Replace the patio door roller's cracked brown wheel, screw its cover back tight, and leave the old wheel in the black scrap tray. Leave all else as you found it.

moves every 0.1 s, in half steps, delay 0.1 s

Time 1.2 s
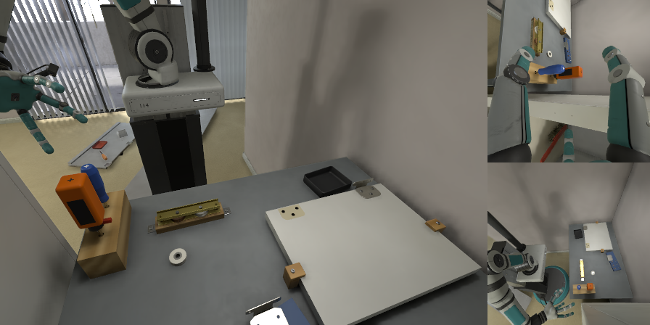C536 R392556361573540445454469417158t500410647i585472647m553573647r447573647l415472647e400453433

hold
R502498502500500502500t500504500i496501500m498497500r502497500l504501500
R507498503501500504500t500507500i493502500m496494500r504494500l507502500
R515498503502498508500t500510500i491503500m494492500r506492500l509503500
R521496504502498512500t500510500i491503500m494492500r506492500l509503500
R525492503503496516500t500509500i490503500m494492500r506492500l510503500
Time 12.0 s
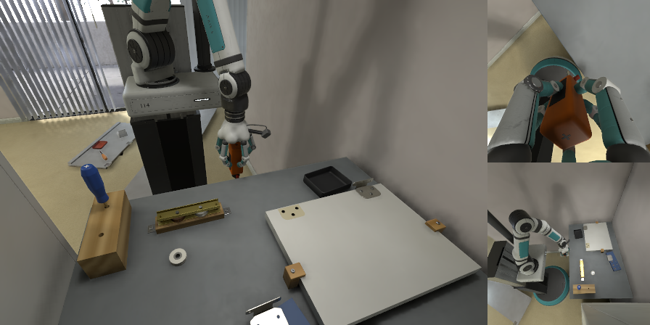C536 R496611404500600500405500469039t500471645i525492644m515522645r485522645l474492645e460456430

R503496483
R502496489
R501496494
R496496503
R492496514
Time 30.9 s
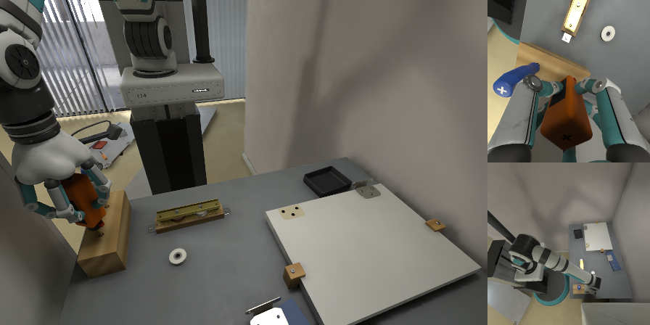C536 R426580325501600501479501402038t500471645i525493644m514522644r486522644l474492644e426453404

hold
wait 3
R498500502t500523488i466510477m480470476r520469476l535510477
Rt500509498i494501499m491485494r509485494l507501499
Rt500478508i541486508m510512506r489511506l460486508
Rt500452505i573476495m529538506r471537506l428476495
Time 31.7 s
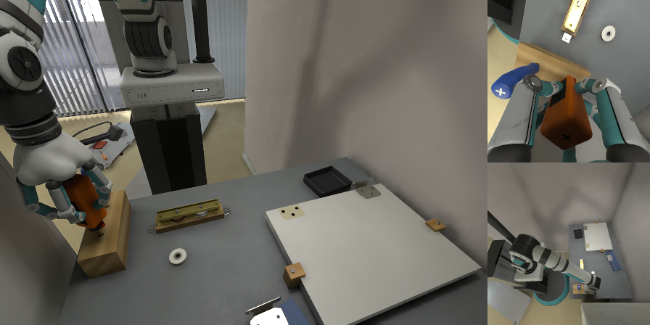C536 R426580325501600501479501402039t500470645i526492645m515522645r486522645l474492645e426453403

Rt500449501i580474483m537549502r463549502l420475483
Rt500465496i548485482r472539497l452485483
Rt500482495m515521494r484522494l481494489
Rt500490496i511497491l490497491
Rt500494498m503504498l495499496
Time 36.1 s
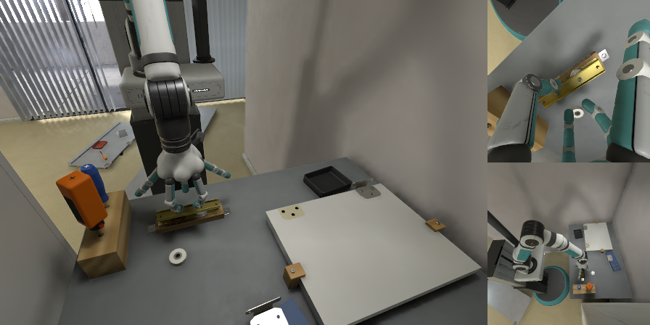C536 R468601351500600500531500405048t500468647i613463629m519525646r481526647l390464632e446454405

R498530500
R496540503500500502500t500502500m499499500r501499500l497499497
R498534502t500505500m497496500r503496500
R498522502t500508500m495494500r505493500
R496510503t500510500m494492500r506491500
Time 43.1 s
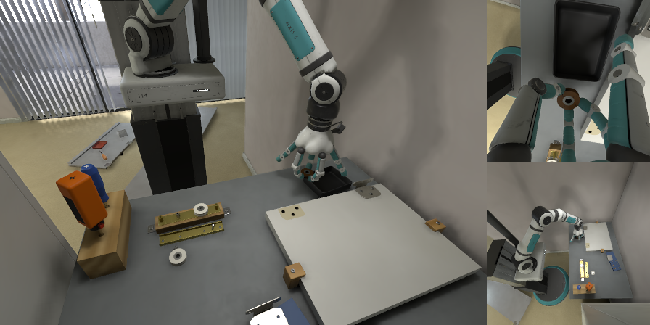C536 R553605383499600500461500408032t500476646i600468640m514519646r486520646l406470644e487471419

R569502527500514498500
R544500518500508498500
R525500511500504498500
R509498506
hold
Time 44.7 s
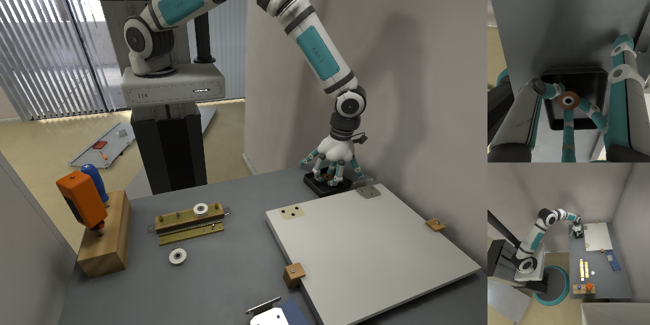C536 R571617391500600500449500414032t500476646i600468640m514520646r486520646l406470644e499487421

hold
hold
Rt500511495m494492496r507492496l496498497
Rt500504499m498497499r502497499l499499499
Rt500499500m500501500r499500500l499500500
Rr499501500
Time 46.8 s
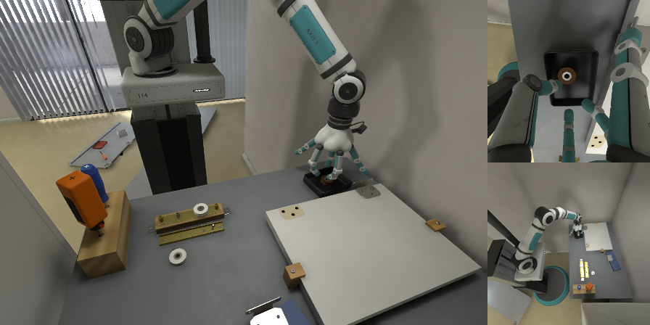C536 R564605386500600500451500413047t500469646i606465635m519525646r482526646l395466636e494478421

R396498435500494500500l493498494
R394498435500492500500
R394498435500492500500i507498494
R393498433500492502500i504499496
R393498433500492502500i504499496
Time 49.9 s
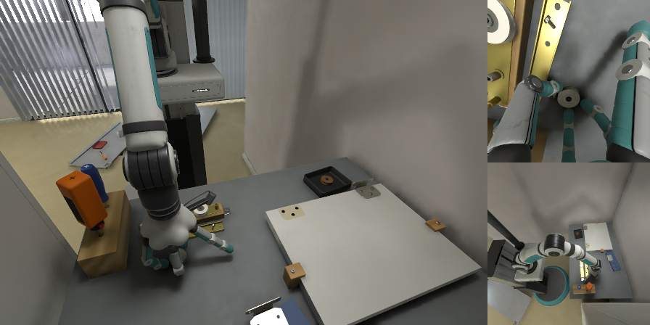C536 R466619323500600500474500403042t500472646i612463630m517523646r483524646l387463629e447475383

Rm498496500r502497500
Rt500503500m498497500r502497500
Rt500502499m499498499r501499499
Rt500508496i499500500m496494497r504495497l502501502
R498500502t500514493i496501503m493490494r507491495l505502505
R498492502t500515492i494502505m492489493r508490494l507502506
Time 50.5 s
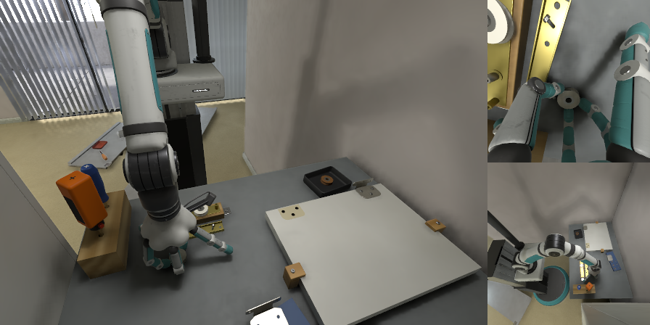C536 R466619323500600500474500403034t500475646i610464632m515520646r485521646l387463629e448476383

R496480503t500514493i495502504r508489494l507502506
R497462505500498500500i497501502l506502505
R496450511500494500500t500508497i498501501m494493497r505493497l506502505
R492446530500484500500
R488448551500474500500t500509496l504501503
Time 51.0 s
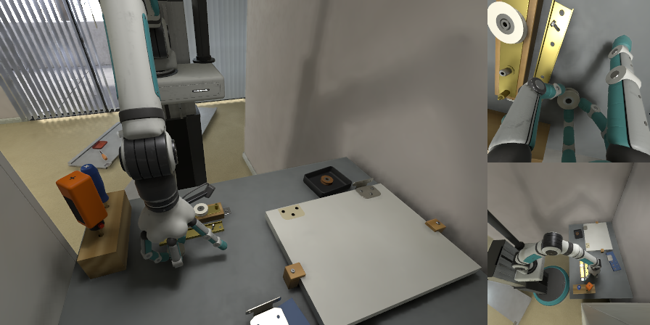C536 R466612324500600499476500403033t500476645i598468641m514519645r485520646l397466637e447471387

R483454571500464500500i503499498
R482464583502458500500t500511494m493492495r506492495
R483478579502460500500t500513494m492491495r507491495
R484488564500468500500t500514493m492490494r508489494
R488496543500480500500
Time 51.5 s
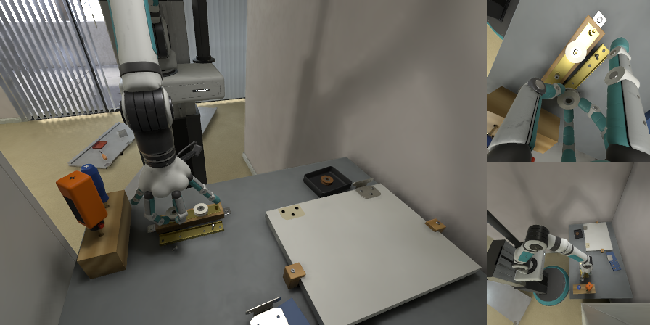C536 R462602342501600500509500400033t500476645i597469642m514520646r485520646l400467640e443457400

R493498526500488502500t500511495m493491495r507491495
R496498513t500508496m494493496r505493496
R497498505502500500500
Rt500509496
hold
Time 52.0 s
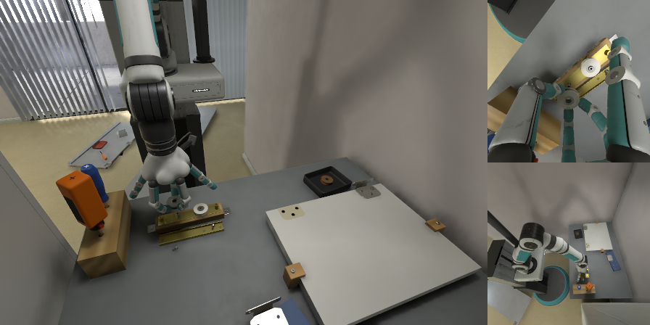C536 R461601349500600500519500402033t500476646i597468642m514520646r485520646l400468640e443455404

hold
hold
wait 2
R498506502
R500516502
R500528500
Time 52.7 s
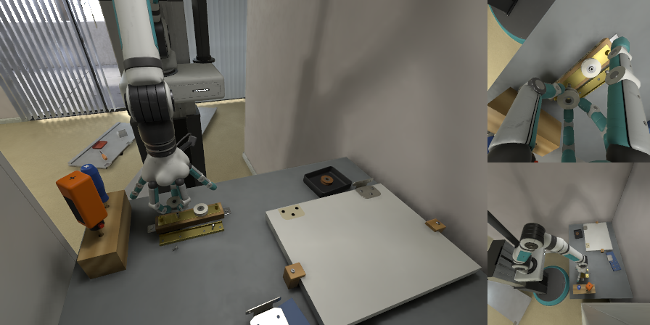C536 R461602349500600500519500402033t500476646i598468642m514519646r485520646l400468640e443455403

R500534500498500500500
R498528500
R498520502
R498514502
R498514502
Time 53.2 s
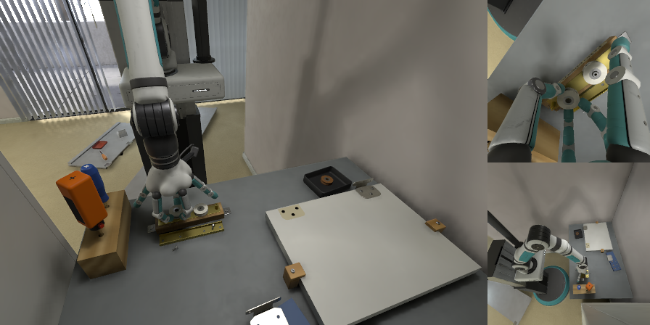C536 R461610349500600500519500402033t500476646i598468642m514519646r485520646l400468640e445459398

R498514500
R498514500
hold
hold
Rt500510495m493493496r506494497
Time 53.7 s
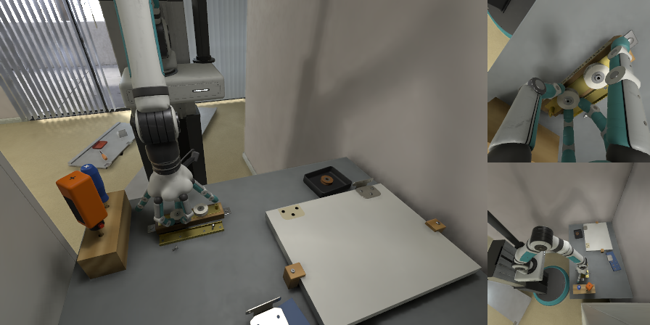C536 R461613349500600499519500402033t500476646i598468642m514519646r485520646l400468640e445461396

Rm494494496
Rt500507497m495495497r504496498
Rt500502499i501500500m499498499r502498499
Rt500499500m501500500r500500499
hold
Rt500499500m500501500r499501500
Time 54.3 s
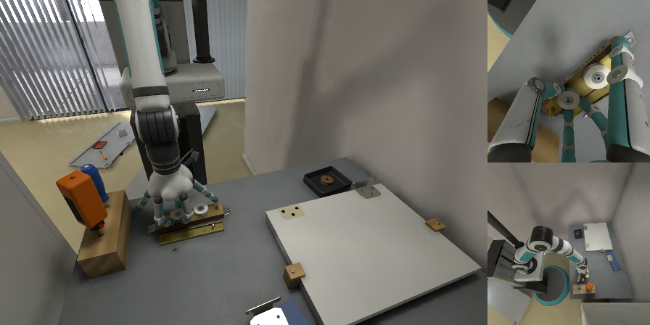C536 R461613349500600499519499402035t500475646i598469642m515520646r485521646l400468640e445461396

Rt500499500i499500501m500501500
Rt500497500i500500501m502503500r498503500l499500499
Rt500496500m503504500r498503500
Rt500496500i504499497r498503500l496499497
Ri506498496m502503500l492497494
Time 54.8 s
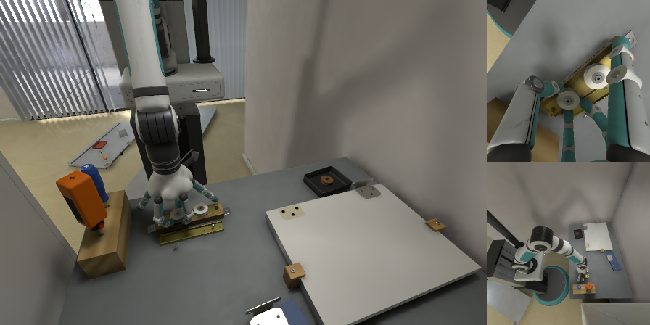C536 R461613349500600500519500402041t500472646i598469642m517523646r483523646l402468641e445461396

Rt500498500i511496491l492497494
R498488500i509497493l489496491
R498476500r500501501l493498494
R505466493500498500500i505498496l493498494
R516464477500496500500l495499495
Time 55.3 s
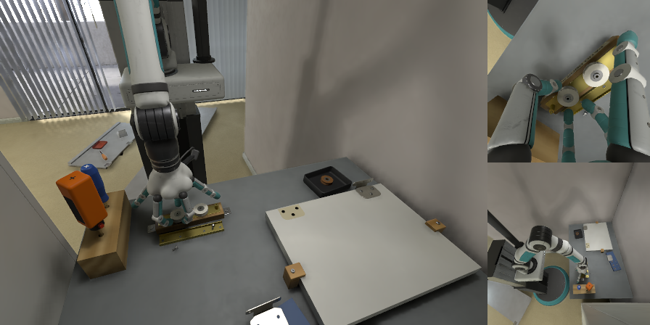C536 R461611349500600500519500402047t500468646i604466637m519526646r481525646l392465634e445460397

R535478450500494500500i504499497
R550498433500492500500i504499496
R547518436500492500500i504499496l496499496
R535528450500494498500l496498496
R517536474500496498500i502499498
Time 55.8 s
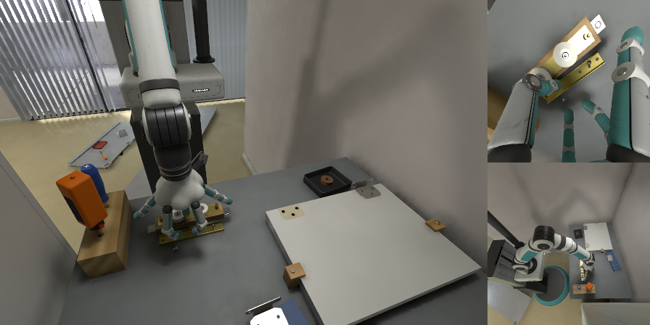C536 R471608336500600500525500403047t500468646i608465634m519526646r481526647l391465633e449464394

R505540493
R498534500l497499497
R498522500
R499510496
R502502487
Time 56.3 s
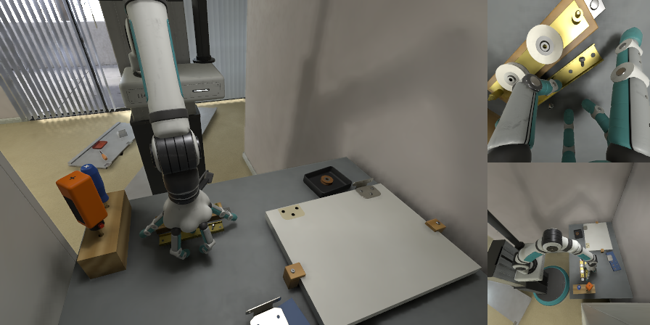C536 R473617332500600500527500404047t500468646i607465635m519526646r481526647l389464631e452472388

R503500485
R503498485
R501498485
R501498485
R503498485
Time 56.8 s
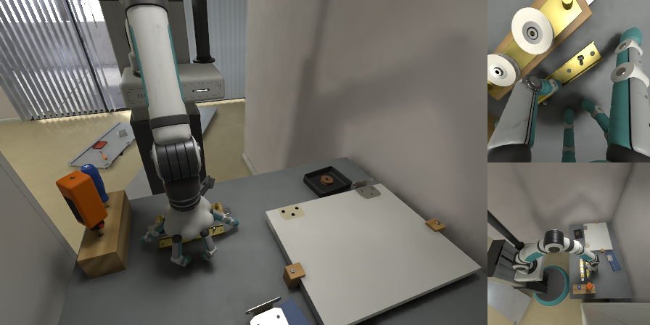C536 R475618328500600500527500404047t500468646i607465635m519526646r481526647l389464630e452474386

R502498487
R500496492
R500492498i506498494m499499501r501498500l499500499
R499482504m500499500r501499499
R494470511t500504499i505498496m498497499r503496499
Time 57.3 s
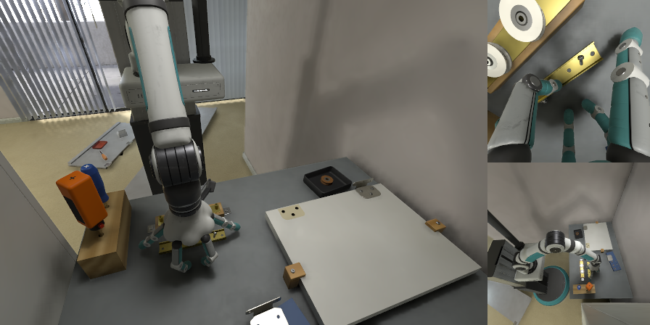C536 R475617325500600500527500404047t500468646i607465634m519526646r482526647l389464631e452475385

R489464527t500500501i505498495m499499500r501499500
R485466538t500499500
R487474535t500505498i501500499m496495498r503496498l499500499
R490482524t500501500i501500499m500499500r500500501l497499497
R494490511t500503499m498498499r502498499l498499498
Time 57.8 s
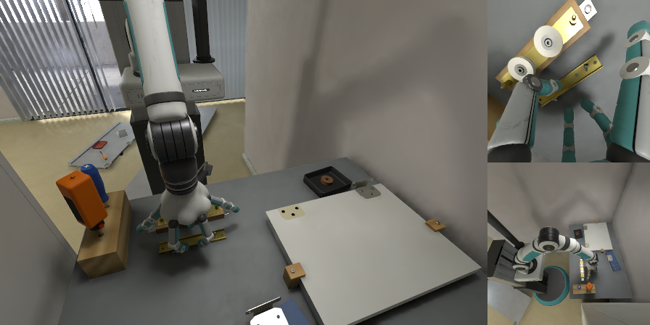C536 R473610332500600499527499404042t500470646i612463630m517523646r483523646l390464632e450467391

R497496505t500507498i496502504m496495498r504494498l500500499
Rt500499501i501500499m501502501r499501500l497499497
hold
Ri502499498l496499496
Rl496499496
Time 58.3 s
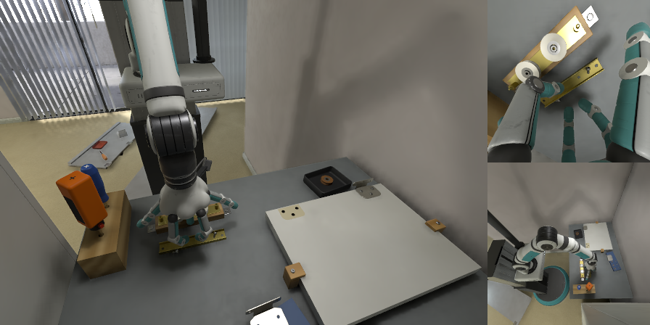C536 R473609333500600500527500404038t500473646i612464630m516522646r485521646l391464632e450466392

hold
hold
R498506502
R496518503
R497534505
R497542505500498500500t500501500m499498500r500499500l497499497
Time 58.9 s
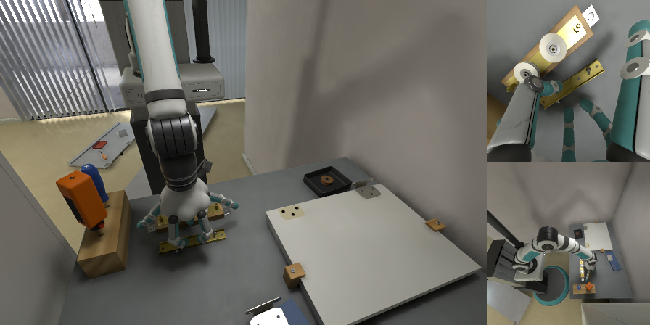C536 R473611333500600500527500404042t500471646i613463629m517523647r483523646l390464632e450467391

R498536502t500505500m497496500r502497500
R498522502500500500500t500508500m495493500r505494500
R498510502t500510500m497496500r506492500
Rt500505500m497495500r503496500
Rt500501499m499498499r500499499
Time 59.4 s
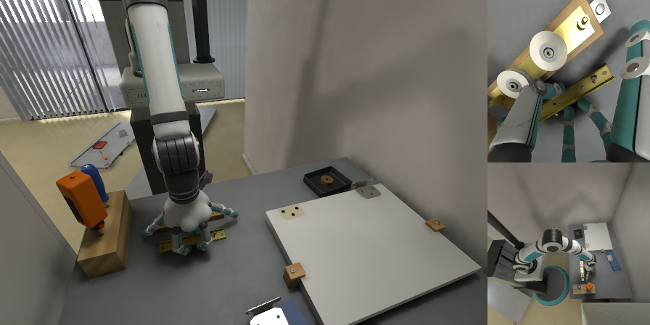C536 R473619334500600500527500404030t500477647i613463629m513519647r487519647l390464632e452472388

Rt500506496i498501502m496494496r503495496l499499498
R496500501t500512493i494502505m493490494r506491494l502500501
Rt500516492m492489493r507489494l504501504
Rt500515492i494502505l505502504
Ri494502505m495489494r504490495l504502503
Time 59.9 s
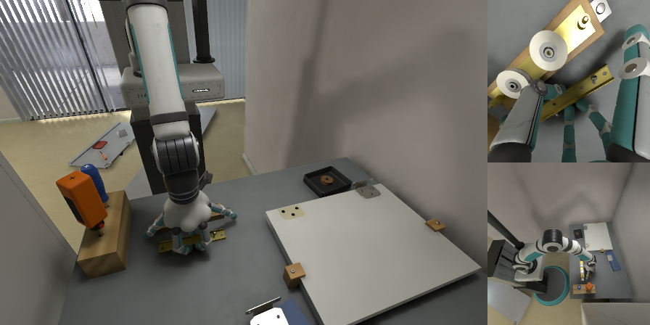C536 R473619334500600500527500404026t500479646i608465633m511518646r489518645l394465636e452472387

R498494502i494502505l504502503
R498486502i494502504l505502504
R498476500i494502504m497488494l506502504
R498472500i493502504m499489496r502490496l504501502
R498468502t500512494i493502504m499488495l501500500
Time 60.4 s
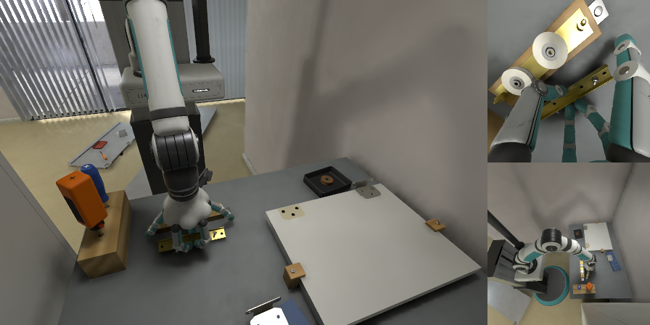C536 R473616334500600500527500404023t500481645i600468639m509517645r490517645l401468641e451470389

R498464502i493502504r501489495l501500501
R503466506i494502503l504501502
R512468508t500511494r501488495l503501502
R521474514i497501501m500487495l500500499
R533478522500498500500r500488495l501500500
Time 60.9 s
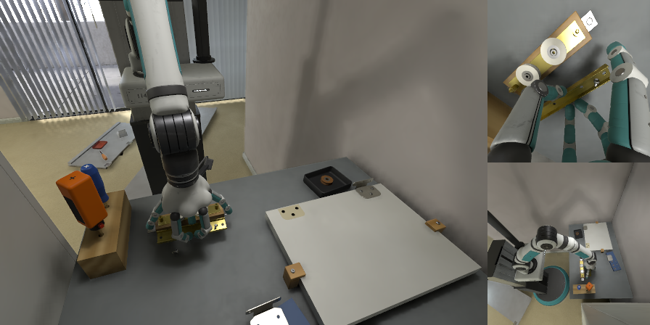C536 R474608335500600500527500404023t500481645i591471644m509517645r490517645l406469643e450465393

R549482533
R567484542500498500500m500487494l504501502
R579486548500496500500
R584486553
R584486555t500512494m501487494r499488495l503501501
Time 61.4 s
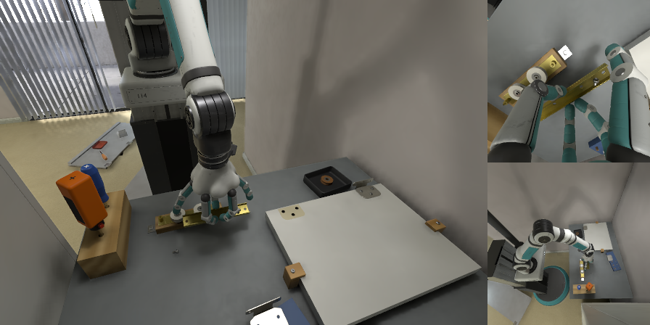C536 R490604344500600500529500404022t500481645i589471645m510516646r490517645l408470644e457462400

R586486554500496498500
R588488552
R588490552502496498500
R586494554
R586496556500498500500m502487495r498487495
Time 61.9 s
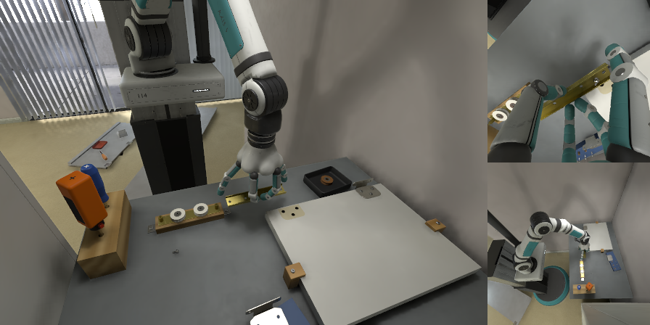C536 R514601358500600500532500405023t500480645i589471645m510516646r490517645l411471645e468462408

R588500556500496500500
R588502554
R586506554502498498500
R586508554502496498500
R586510553
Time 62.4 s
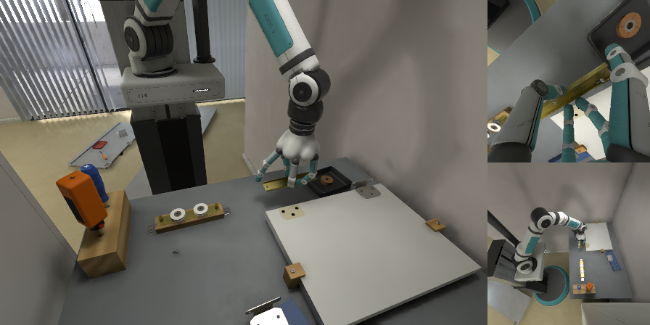C536 R539602373499600500534500406024t500480646i589471645m512515646r488516646l411471645e480467415

R583510551500498498500
R575510549500498500500
R568508544500496498500
R556508536
R542510528
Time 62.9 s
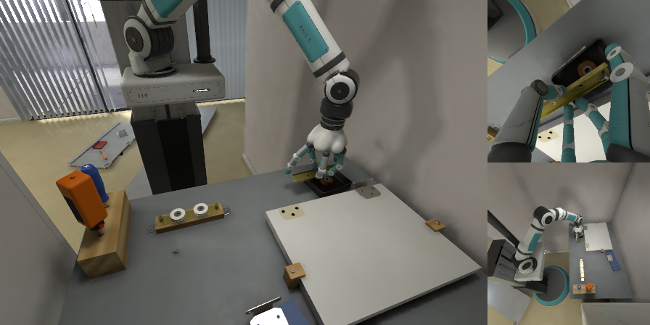C536 R561605386499600500537500407024t500480646i589471645m512515646r488516646l411471645e492476420

R528510519m499488494r501488494
R514512511
R505508505
R498502502500498500500
hold
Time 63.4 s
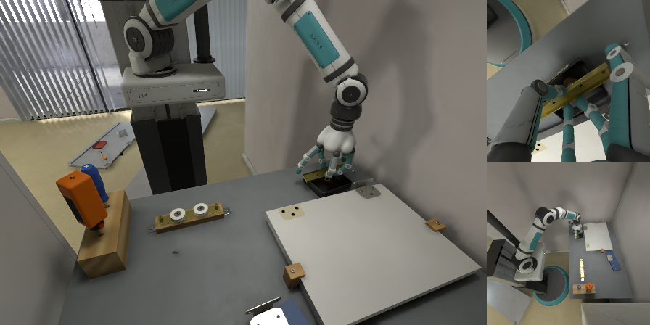C536 R569609390500600500537500407024t500480646i589471645m512516646r488516646l411471645e496481422

hold
R498498502
hold
hold
R493496497m498487494
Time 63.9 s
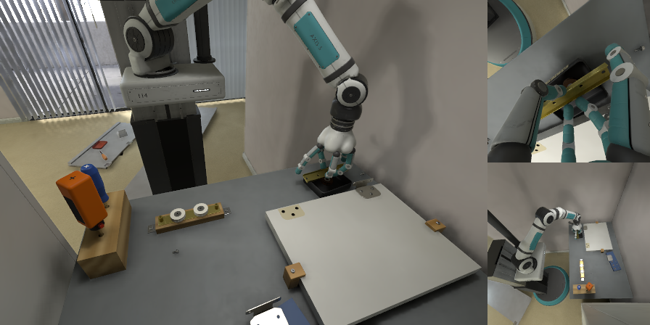C536 R569609391500600500538500408024t500480646i589471645m512516646r488516646l411471645e496481422

R487498496
R485500495
R485502497
R489504498
R494508499
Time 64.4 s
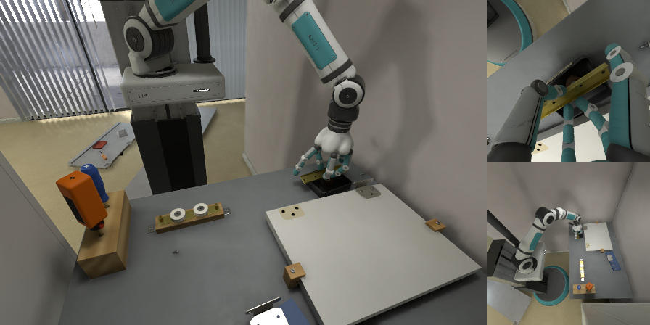C536 R567609389500600500538500408024t500480646i589471645m512515646r488516646l411471645e496480421

R496508501
R498508500
hold
Rt500513493m498489494r502489494
hold
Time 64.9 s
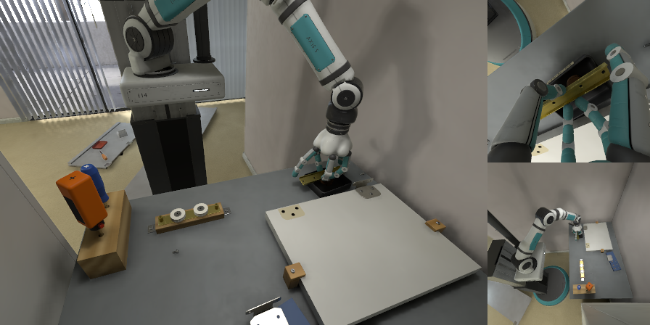C536 R566611389500600500538500408024t500479646i589471645m512515646r488515645l411471645e496481421

hold
R496502501
R496500503t500511495m498493497r502493497
Rt500504499m499497499r500498499
Rt500499500m501500500r499500500
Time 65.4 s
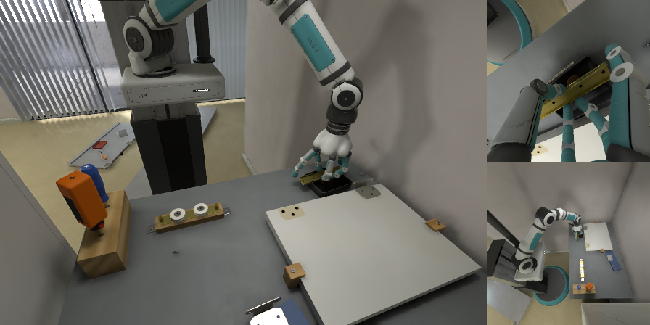C536 R566611389500600500538500408024t500478646i589471645m512515645r488515645l411471645e496481421

R496500501m501501500r499501500
Rt500499499
Rm501502500r499502500
Rt500498499m502503500r498503500
Rt500495500i508497496m505507501r496506501l492497496
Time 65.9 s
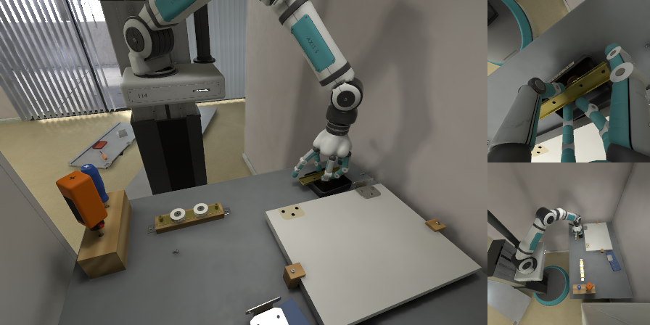C536 R566611389500600500538500408028t500475646i589471645m513516645r487516645l411471645e496481421

Rt500496500i513496493m504506501l487496492
Ri513496492m503505501r498505501l487496492
R498494502i513496491r499503501l487496491
R498486502i511496492
R498476500t500500501i509497493l493498495
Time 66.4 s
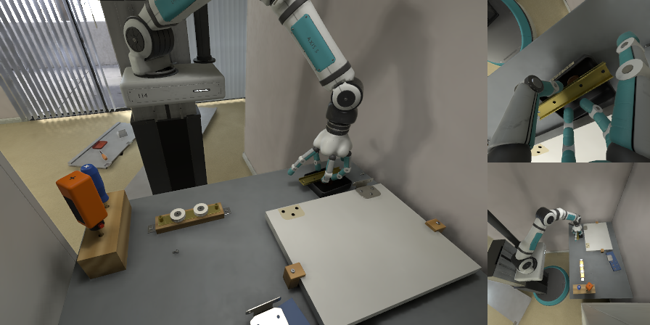C536 R566610389500600500538500408041t500471646i605466636m517522646r483523646l396466636e496481421

R500464500498498498500i505498495l494498496
R504456501493496497500i502499498m499500500r501499500l495498496
R513460502485490497500t500504500m497497500r503496500
R521472502478486494500t500506499
R529478502474482493500m498497500r503496500
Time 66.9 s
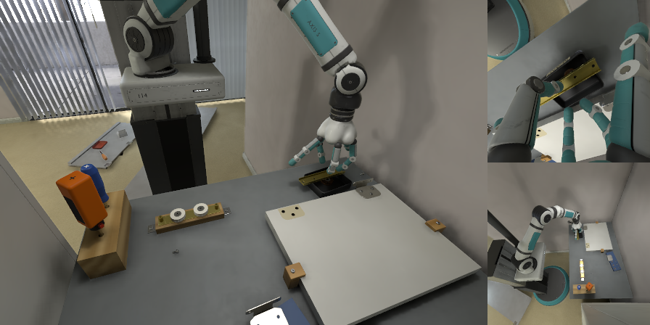C536 R569601389502600492543492410037t500473647i611464631m516522646r484521647l388463630e493476424

R531482500470478494500t500505500m498497500r503497500
R533482500466476494500t500501500i501500499m500499500r501499500
R533484500465478497500t500506498i499501500m497496498r503496498l502501502
R535486499465480497500t500501500i501500499m499499500r501499500l499500500
R536490497467480498500t500503499m499498499r502498499l500501500
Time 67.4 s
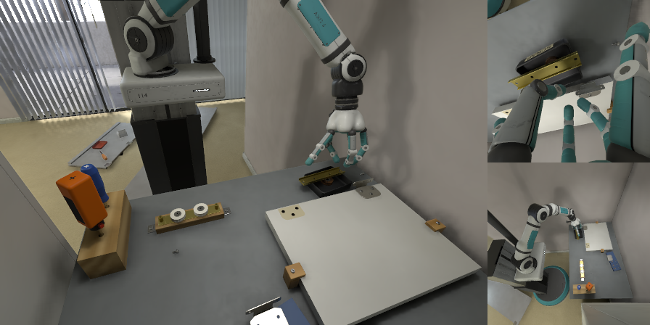C536 R578597388511593465559466427026t500480645i610464632m513518645r488517646l388463630e495474431

R538494495465478499500t500506497i501500499m496495498r504495497l502501502
R537496493465478501500t500499501i503499497m500500501r499501501l499500499
R537498493464480501500t500501500i502499498m499499500r501498500l499499498
R539498490464482503500t500495502i504499496m501502502r498503502l497499497
R539500490464484505500t500497501l497499497
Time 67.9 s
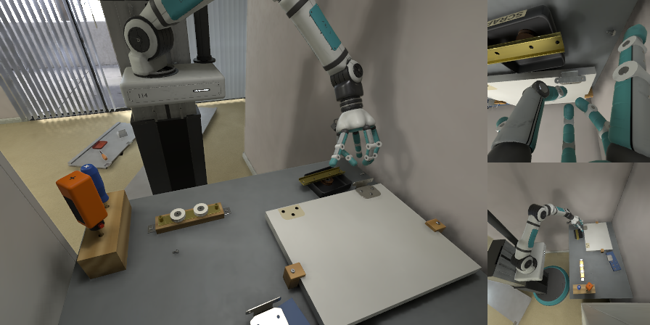C536 R590596385520578440571447454021t500482645i610464632m512516646r489515646l390464632e500480437

R537502489466484505500l498499498
R529502492472486503500i504499496l496499496
R521500494476490503500
R513500495484494501500
R508500498490496502500
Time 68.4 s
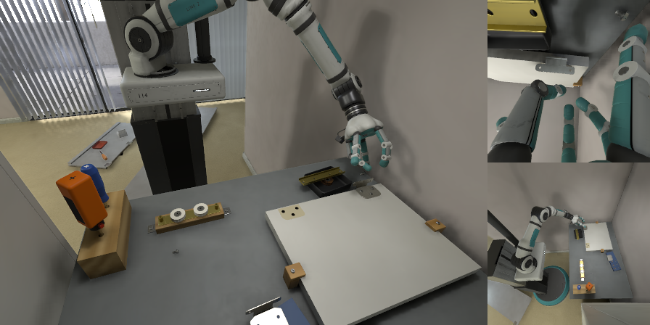C536 R599596382525561425578441478025t500479646i610465632m512517647r488517646l390464632e507490440

R502498500
hold
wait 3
R500502498
R504508497
R502512498
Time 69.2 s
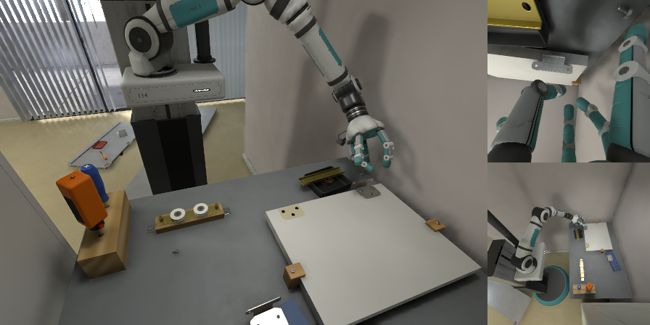C536 R600597381525559423578441480026t500479646i610465632m512517647r488517646l390464631e508492440

R500512500
R498510500
R496508501
R492504502500502500500
R490500502
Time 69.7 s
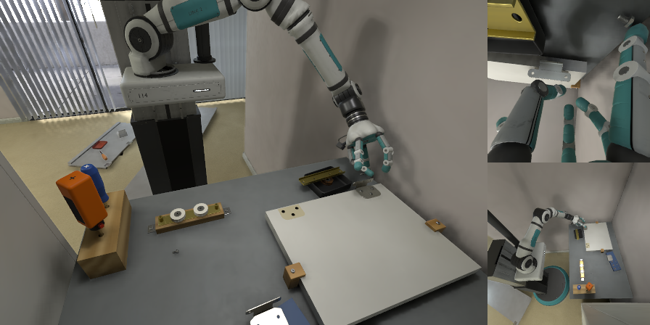C536 R600601381525559423578441480026t500479646i610465632m512517647r488517646l390464631e509495440

R490498502502502500500
R490498500502502502500
R488498500
R488498500500502502500
R490496500
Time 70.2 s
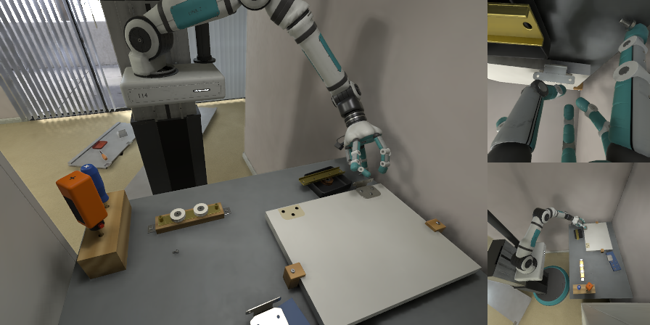C536 R598601381523560423579442478026t500479646i610465632m512517647r488517646l390464631e509495440

R490498500502504500500
R490498500
R490498502500502502500
hold
hold
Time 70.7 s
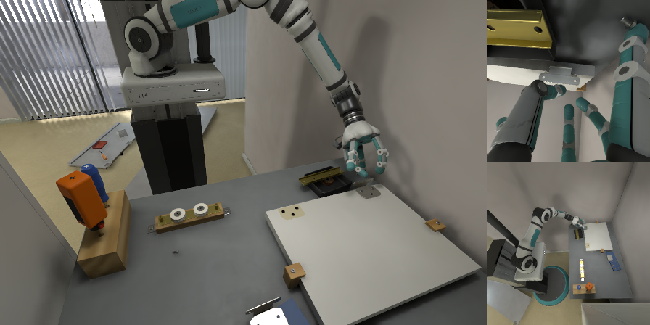C536 R596601381521561424579443476026t500479646i610465632m512517647r488517646l390464631e508494440

hold
R498496498
R500496498
R499496496
R497498496
